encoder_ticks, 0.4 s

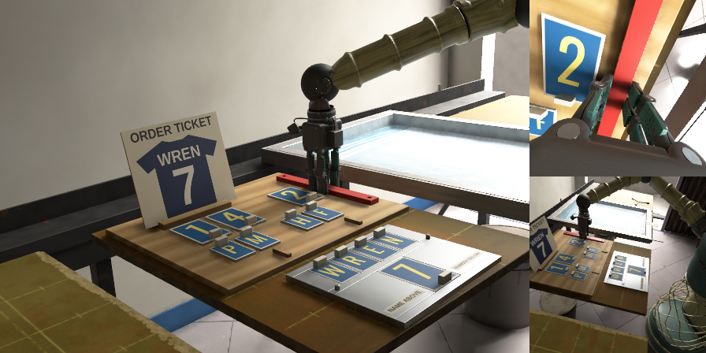R joints 128 51 37 89 115 70 48, 795 -466 31, -1 0 -100, -43 -90 0, 27. Torso joints 479. Base. Camera 412 830 471, 36 -88 -30, -93 -36 -5
3500,2625,2465,3059,3354,2846,2597,27,479,0,0,2048

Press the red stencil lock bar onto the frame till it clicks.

3520,2626,2471,3072,3357,2865,2580,0,479,0,0,2048
